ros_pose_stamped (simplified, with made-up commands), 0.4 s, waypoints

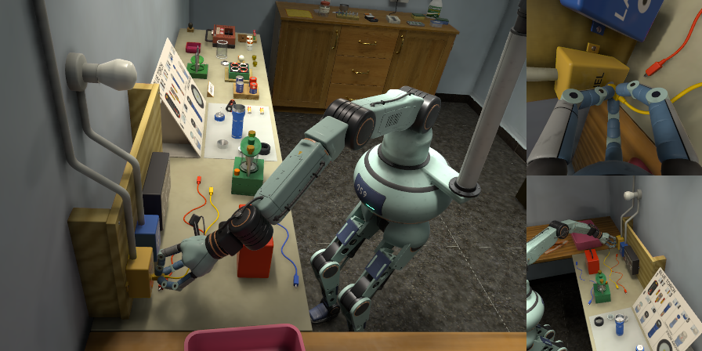R 802 128 93, 69 -33 -64, -51 40 -76, 6, tips 0 -8 143, 11 5 143, -11 5 143. Base. Camera 970 785 874, -43 -69 -59, -88 46 10
pose: {position: {x: 0.8025, y: 0.1280, z: 0.0930}, orientation: {x: -0.428, y: 0.797, z: -0.344, w: 0.250}}
gripper: {position: 0.0060}
thumb: {thumb_x: 0.0000, thumb_y: -0.0082, thumb_z: 0.1431}
index: {index_x: 0.0115, index_y: 0.0046, index_z: 0.1432}
middle: {middle_x: -0.0113, middle_y: 0.0052, middle_z: 0.1434}
base: {forward: 0.0000, left: 0.0000, turn_left: 0.000}

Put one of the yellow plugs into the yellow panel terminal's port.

pose: {position: {x: 0.8009, y: 0.1287, z: 0.0924}, orientation: {x: -0.428, y: 0.797, z: -0.345, w: 0.250}}
gripper: {position: 0.0000}
thumb: {thumb_x: 0.0000, thumb_y: -0.0083, thumb_z: 0.1434}
index: {index_x: 0.0033, index_y: 0.0031, index_z: 0.1400}
middle: {middle_x: -0.0035, middle_y: 0.0037, middle_z: 0.1393}
